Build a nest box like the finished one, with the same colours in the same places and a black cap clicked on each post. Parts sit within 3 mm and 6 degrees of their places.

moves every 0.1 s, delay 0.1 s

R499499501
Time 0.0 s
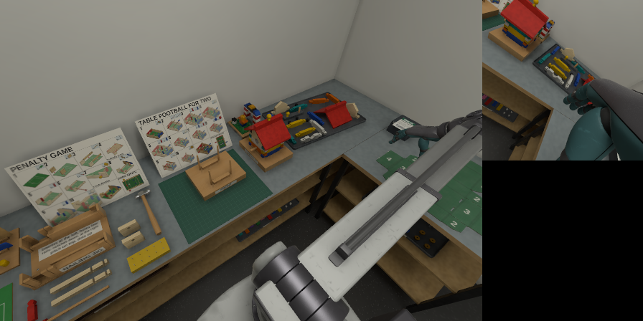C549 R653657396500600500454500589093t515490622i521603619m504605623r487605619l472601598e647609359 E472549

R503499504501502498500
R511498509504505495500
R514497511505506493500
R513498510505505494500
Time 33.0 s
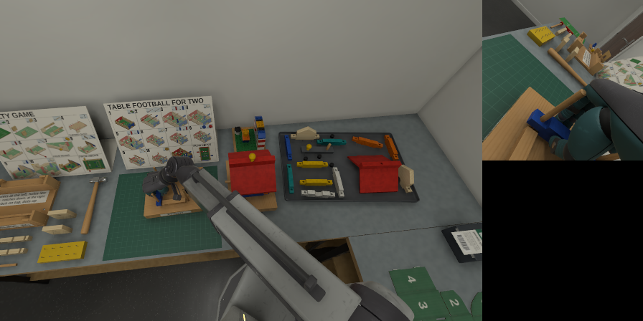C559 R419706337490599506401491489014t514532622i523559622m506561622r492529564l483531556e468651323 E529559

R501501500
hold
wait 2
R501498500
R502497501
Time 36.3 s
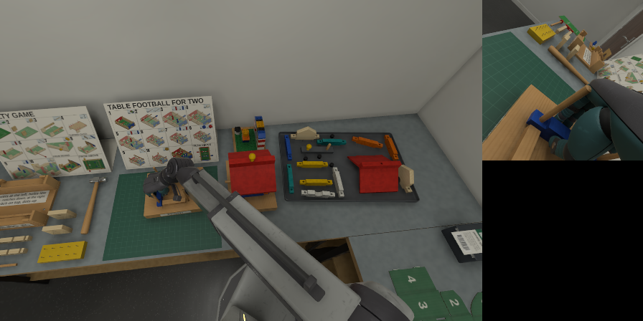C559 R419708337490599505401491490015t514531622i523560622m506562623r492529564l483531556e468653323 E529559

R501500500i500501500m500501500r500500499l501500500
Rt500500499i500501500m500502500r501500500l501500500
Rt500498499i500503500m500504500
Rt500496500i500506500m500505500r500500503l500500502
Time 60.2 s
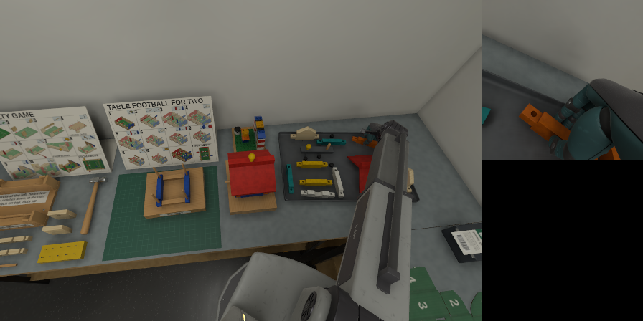C559 R651712406500600500533500594015t515532622i523562623m506562623r491531578l482532570e633655359 E529559

R501497500t502519492i499491497r500499496l502499496
R501494500t502518493i499490498m499489496r500499496l502500496
R500493500m499489496r500499496l501500496
R500495500r500499496l501499496
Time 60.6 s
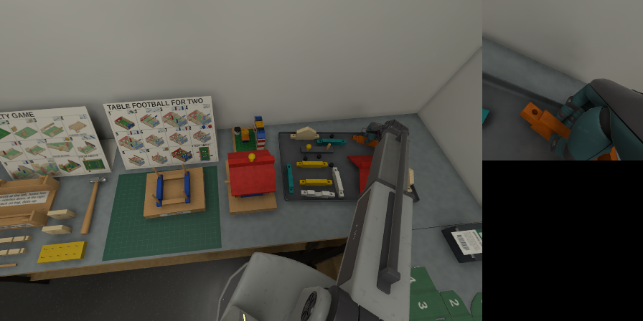C559 R651711406500600500533500594013t515534621i524562623m506562623r492530574l483531564e633654359 E529559

Rr500499496l500499496
Rm499490496r500499496l500500496
hold
R501499500t501517494i499492498m499491496r500499496l501500498
R499494499t501516494i499493498r500500496l501500498
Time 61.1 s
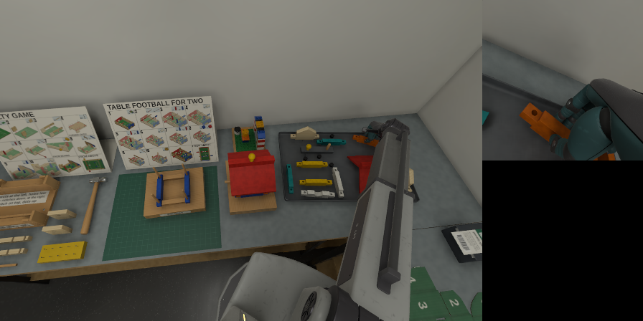C559 R651710406500600500533500594013t515534621i524561623m506561623r492529569l483531559e633653359 E529559

R496488499r500500496
R487480497m500492496
R477475493500499500500
R467474490500498500500
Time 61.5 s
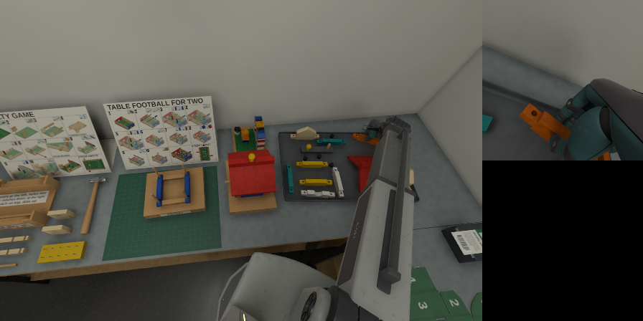C559 R648705406500600500533500594013t515533621i524561623m506561623r492528565l484531556e630648358 E529559

R458475488499497499500
R454478487499496498500
R453481487499496498500
R452484487498497498500
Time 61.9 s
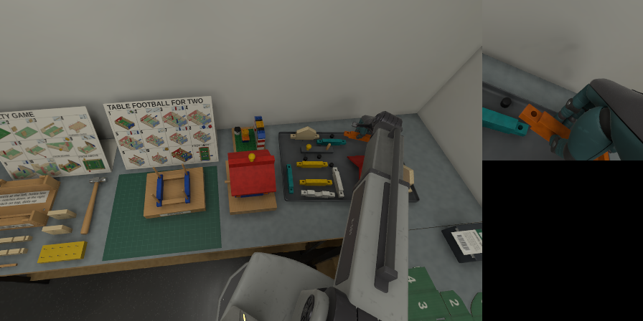C559 R631693401502600500529500596013t514533621i524561623m506561622r492528565l484531556e614638351 E529559

R452485487498497497500
R452485487498497497500
R452486487498497497500
R451487486498496497500
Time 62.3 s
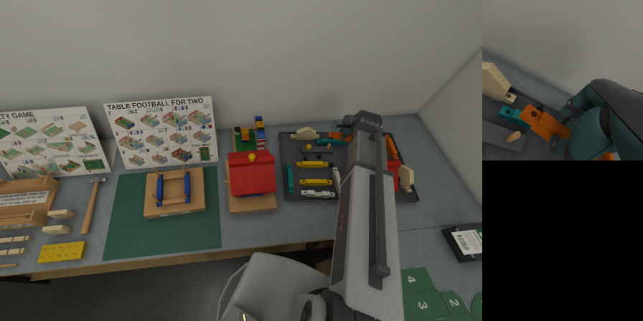C559 R609686395507600497524501597013t514533621i524561623m506561622r492528565l484531556e594632345 E529559

R451488486497496496500
R451488487497497496500
R451488487497497497500
R451489487498496497500
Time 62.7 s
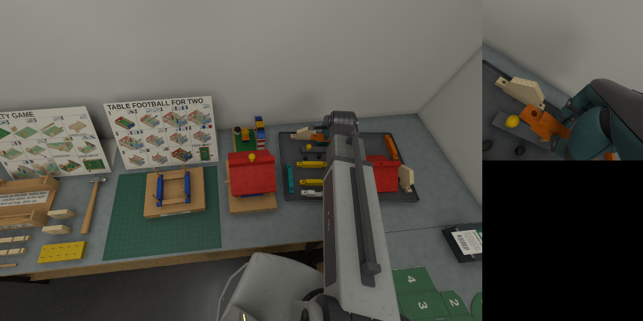C559 R588681388514599495520503598013t514533621i524561623m506561622r492528565l484531556e574626339 E529559

R451490487498496497500
R451490487498497498500
R451490487497497499500
R451490487498497499500
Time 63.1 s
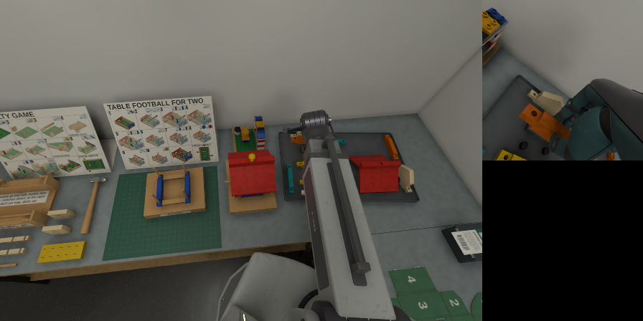C559 R565676382520598493515504599013t514533621i524561623m506561622r492528565l484531556e555622333 E529559

R451490487498497499500
R451491487498496500500
R451491488499496501500
R451492488500497502500
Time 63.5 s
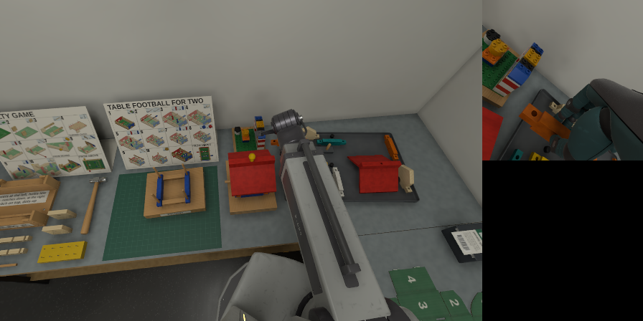C559 R541676381522597491510507599013t514533621i524561623m506561622r492528565l484531556e534623332 E529559

R451492488500497502500
R451492488500497503500i498492498r500500497
R451493488500496503500
R451493489500496504500
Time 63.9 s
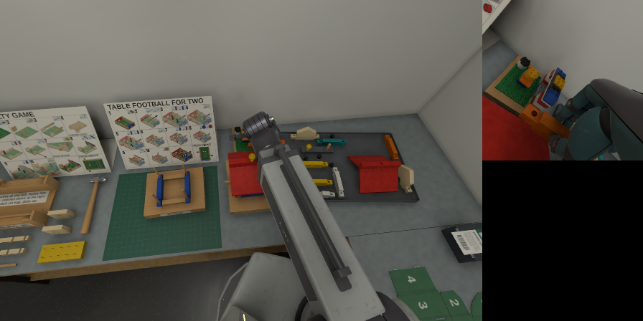C559 R518672375521598493506506600013t514533621i524561623m506561622r492528565l484531556e518620327 E529559

R451493489501497505500
R451494489502497505500
R451495489502496505500
R450496490501496505500
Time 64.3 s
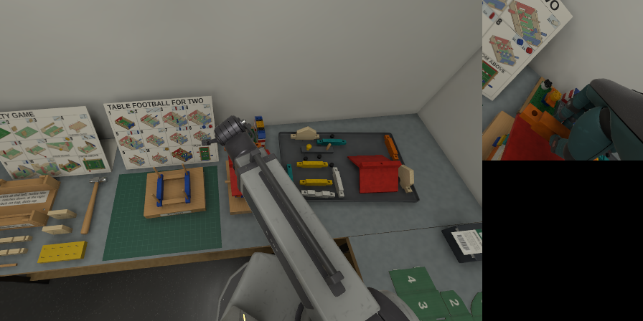C559 R496669370516599496500504600013t514533621i523561623m506561622r492528564l484531556e503618322 E529559

R450496490502497505500
R450497490502497506500
R451498490502496506500
R451499491502496505500
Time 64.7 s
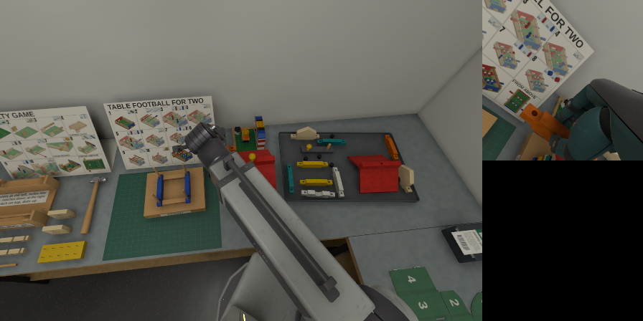C559 R473668365510600500495501600013t514533621i523561623m506561622r492528564l484531556e488617317 E529559

R450501492502496505500
R450504492502496504500
R451506493502496504500
R453510494501496503500
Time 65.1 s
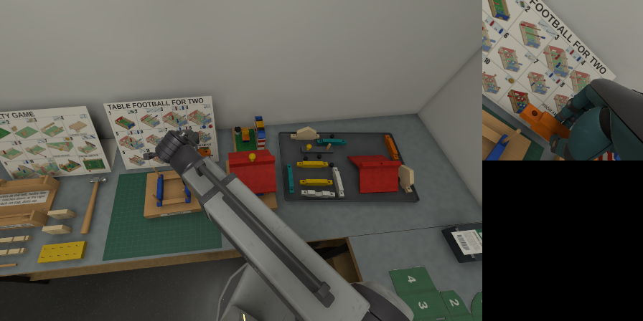C559 R450669361504600503489497599013t514533621i523561623m506561622r492528564l484531556e473618314 E529559

R456515494500497502500
R466519496500498502500
R478521498501498501500
R490518499
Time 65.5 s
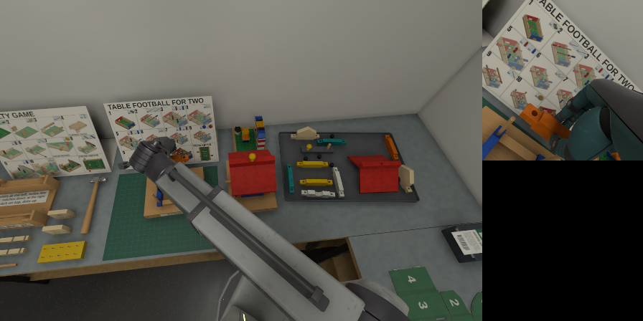C559 R430675358501600505485495599013t514533621i523561623m506561622r492528564l484531556e458624313 E529559

R497511500
R501505501
hold
hold
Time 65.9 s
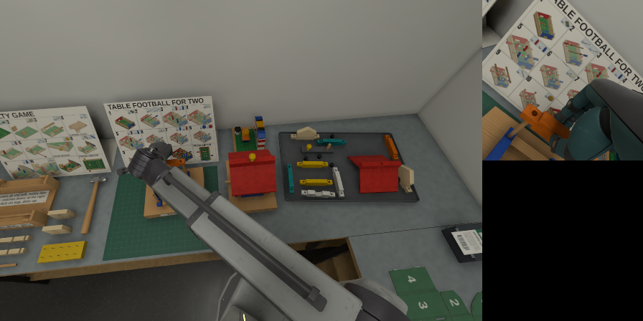C559 R427681358501600506484495599013t514533621i523561623m506561622r492528564l484531556e455629313 E529559

hold
R501499500
hold
R502499500
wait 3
R502500501499500500500
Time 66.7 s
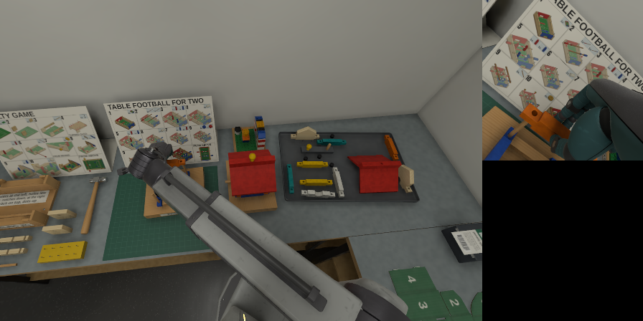C559 R427681358500600505484495599013t514533621i523561623m506561622r492528564l484531556e455629313 E529559

R503502501
R503503501499501500500
R502504501
R501506501500500500500
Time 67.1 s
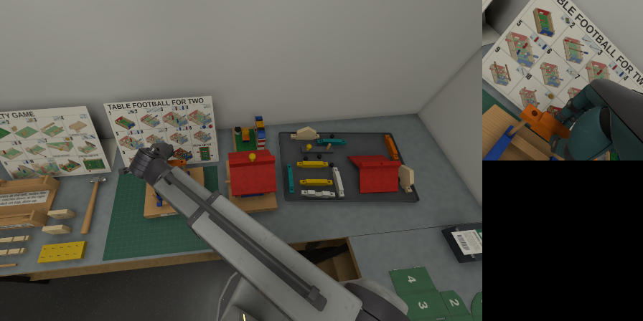C559 R428682358501600504485496599013t514533621i523561623m506561622r492528564l484531556e455630313 E529559

R501508500
hold
R501501500
hold
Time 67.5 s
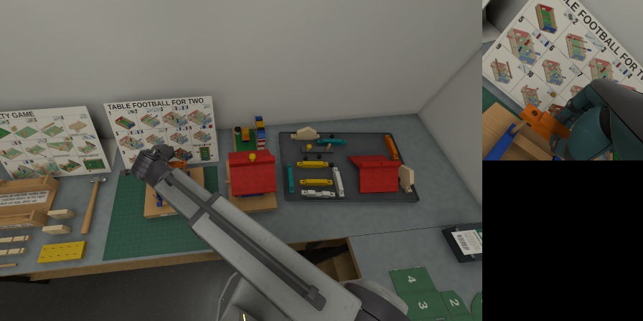C559 R428685358501600504484496599013t514533621i523561623m506561622r492528564l484531556e455632313 E529559

hold
R501510500
R501520500
R501523501
R501522500
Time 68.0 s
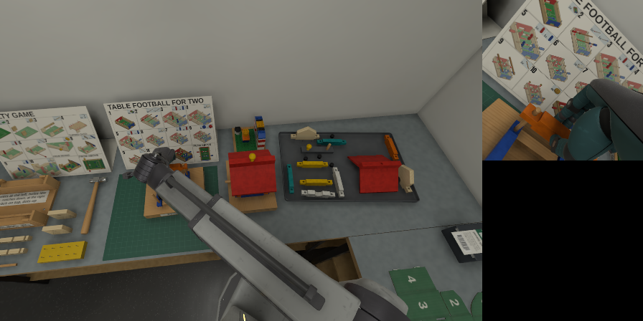C559 R428691358501600504484496599013t514533621i523562623m506561622r492528564l484531556e455636313 E529559

R502522500
R502522500
R501516501t501517494i499491497m500491497l500500501
R501510501
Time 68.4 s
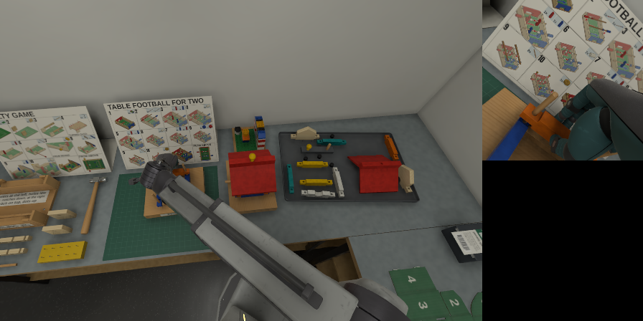C559 R428701358501600504484496599013t514533621i523562623m506561622r492528564l484531556e455645314 E529559

hold
Rt501518493i499490497
hold
Rm499491496
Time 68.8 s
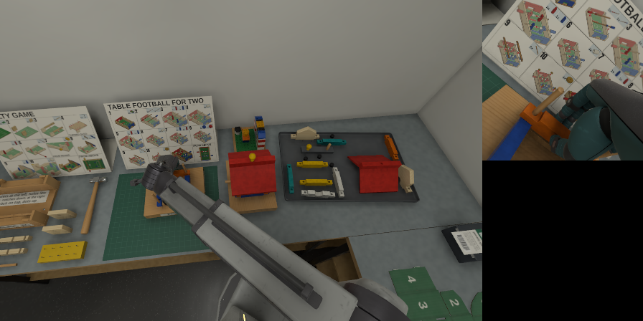C559 R428703358501600504484496599013t514533621i523561622m507561623r492528564l483531556e455647314 E529559

R501500500
R501501500
R501503501
R501503501
R501502500t501514495i499493498m499493497r500500499
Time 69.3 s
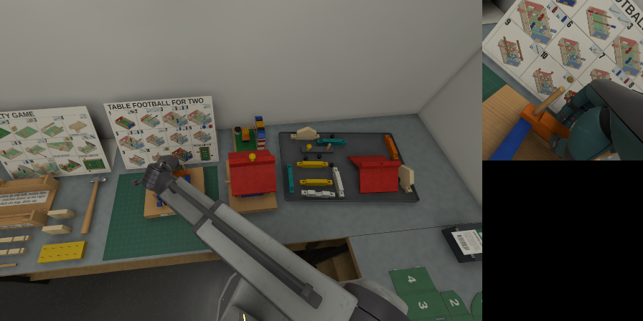C559 R428704358501600504484496599013t514533621i523561622m507561623r492528564l483531556e454648314 E529559

Rt500505498i500498499m500498499
Rt500499500i500501500m500501500r499500500l500500499
Rr499500500l500500499
Rt500499500m500501500r500500499l500500501
Rt500499500i500501500r501500500l500500501
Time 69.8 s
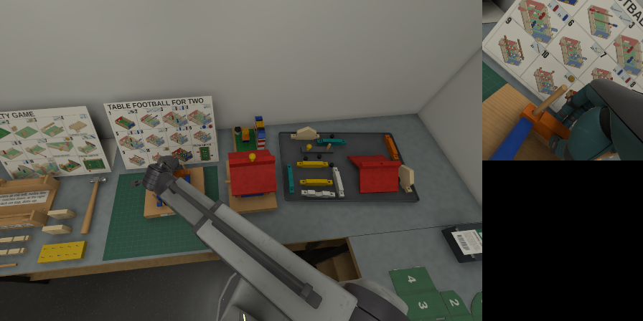C559 R428704358501600504484496599016t514532622i523563622m507563623r492528564l483531555e454648314 E529559

Rt500497500i500503500m500503500
Rt500496500i500504500m500503500
Rm500504500r499500502l500500502
Rr499500503l500499505
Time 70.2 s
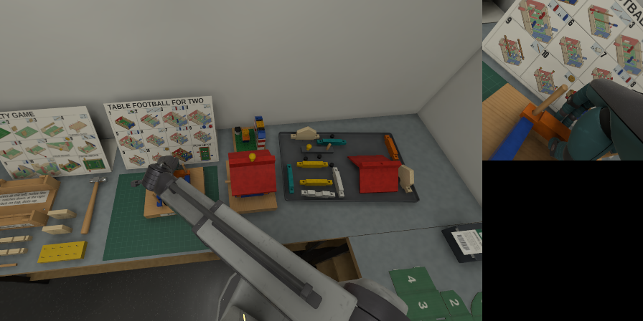C559 R428704358501600504484496599023t514528622i523566622m507566623r493528564l483531556e454648314 E529559

Rt501499500r499501509l500501510
Rr500501507l500500506
Rl500501504
Ri500501501r500501503l500501506
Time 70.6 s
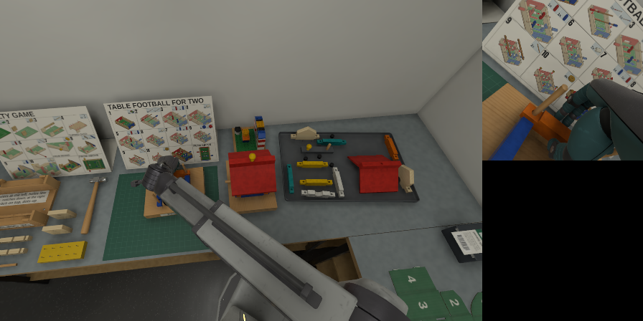C559 R428704358501600504484496599025t515527622i523567622m507568623r492529573l482531564e454648314 E529559

Rr499502505l500502507
R501498501r499501503l500501502
R501493501r499501502l500501502
R501486500l500500502
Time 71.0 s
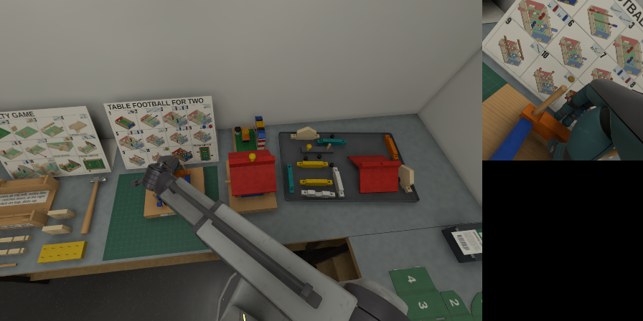C559 R428704358501600504484496599026t515527622i524568623m507568623r491531577l482532568e454648314 E529559

R502474500l500500502
R501463500
R502457500
R503457501500501500500
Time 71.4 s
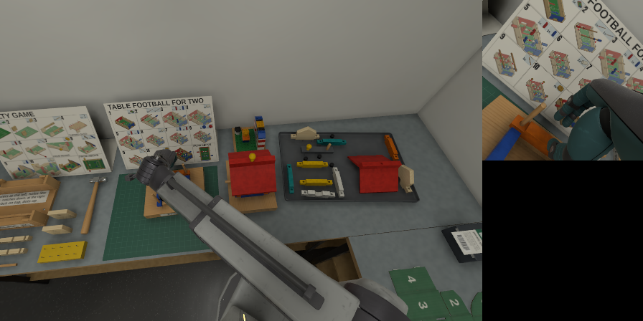C559 R428691358501600504484496599026t515527622i524568623m507568623r491531578l482532570e455639314 E529559

R512463502500504500500
R523470503499508500500
R537478504499511500500
R547484506499513499500
